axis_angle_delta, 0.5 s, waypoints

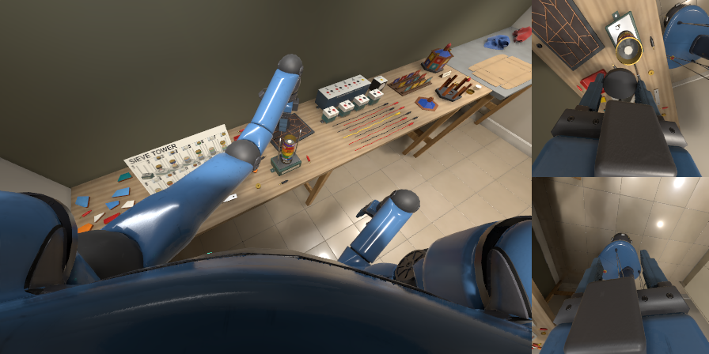R 316 -416 98, 0 0 -100, -65 -76 0, 69. L 659 -45 298, 0 0 -100, -99 12 0, 57. Base. Camera 96 2 840, 48 2 -87, 5 -100 0

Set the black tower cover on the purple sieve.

right position: 0.0 0.0 0.0
left position: -1.5 -3.5 -4.6; rotation: 0.19 0.15 -0.97 0.5; gripper: 4.7
base: 0.0 0.0 0.0
